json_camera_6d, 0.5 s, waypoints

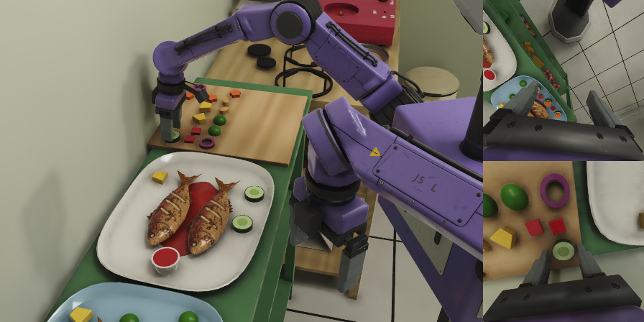R -184 -82 1433, -8 78 62, -25 59 -77, 52. L 114 136 774, 0 80 60, 56 50 -66, 94. Base. Camera 844, 0 -79 -61
{"right": {"position": [-0.184, -0.082, 1.433], "rotation": [0.966, 0.214, -0.147, -0.247, 0.588, -0.770], "gripper": 0.052}, "left": {"position": [0.114, 0.136, 0.774], "rotation": [0.831, -0.337, 0.443, 0.557, 0.501, -0.663], "gripper": 0.094}, "base": [0.000, 0.000, 0.000]}

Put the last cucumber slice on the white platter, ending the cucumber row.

{"right": {"position": [-0.184, -0.071, 1.440], "rotation": [0.966, 0.214, -0.146, -0.247, 0.588, -0.771], "gripper": 0.052}, "left": {"position": [0.114, 0.136, 0.774], "rotation": [0.831, -0.337, 0.443, 0.557, 0.500, -0.663], "gripper": 0.094}, "base": [0.000, 0.000, 0.000]}
